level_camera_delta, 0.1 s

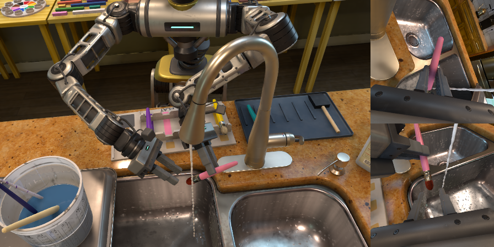R -54 678 483, 77 59 -26, -20 -16 -97, 30. L 47 647 476, 37 55 -75, -50 -56 -66, 15. Base. Camera 1626, -3 71 71, 100 4 0

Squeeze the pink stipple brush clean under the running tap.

R523519495500500500500 L501501499500500501485 B500500500
